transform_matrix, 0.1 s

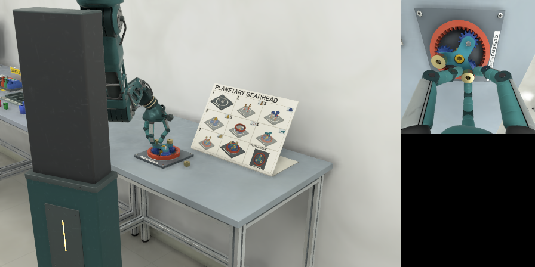R 513 62 69, 0 0 -100, -65 76 0, 25, tips 0 -21 152, 17 10 152, -18 10 152. Base. Camera -1075 -761 745, 88 34 -34, 37 -93 1
matrix: -0.760 -0.649 0.001 0.513 -0.649 0.760 -0.005 0.062 0.002 -0.004 -1.000 0.069; gripper: 0.025; thumb: 0.000 -0.021 0.152; index: 0.017 0.010 0.152; middle: -0.018 0.010 0.152
base: 0.000 0.000 0.000

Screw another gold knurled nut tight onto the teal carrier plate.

matrix: -0.676 -0.737 0.001 0.507 -0.737 0.676 -0.004 0.068 0.002 -0.004 -1.000 0.071; gripper: 0.033; thumb: 0.000 -0.027 0.152; index: 0.023 0.013 0.152; middle: -0.023 0.013 0.152
